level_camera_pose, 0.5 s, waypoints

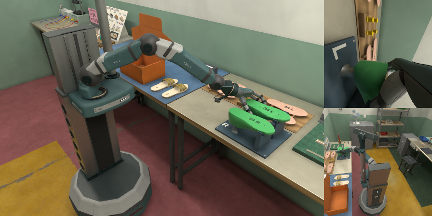R 434 657 958, 55 57 -61, 78 -7 62, 84, tips 15 -4 124, 24 95 126, 7 96 126. Base. Camera 748, -2 55 83, 100 4 0
R608664490555557439578493562084t500500500i500500500m500500500 B500500500

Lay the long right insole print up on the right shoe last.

R604655496555561442577491563081t500502500i500499499m500500499
